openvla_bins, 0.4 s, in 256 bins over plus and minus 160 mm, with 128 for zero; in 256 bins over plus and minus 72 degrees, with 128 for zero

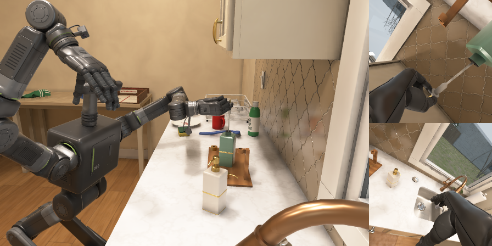R -223 -52 679, 0 96 29, 94 10 -33, 96, tips 15 -12 123, 21 106 124, 4 106 125, -13 107 122, -28 104 102. L 187 -82 1151, 79 -35 51, -60 -23 77, 0, tips 16 -37 125, 16 -59 125, 7 -45 63, -10 -43 56, -22 -42 51. Base. Camera 546, 0 -96 -29

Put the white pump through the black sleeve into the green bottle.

128 128 128 128 128 128 255 128 128 128 128 128 128 128 128 128 128 128 128 128 128 128 129 176 143 127 128 129 0 128 128 128 128 128 128 128 128 128 128 128 128 128 128 128 128 128 128
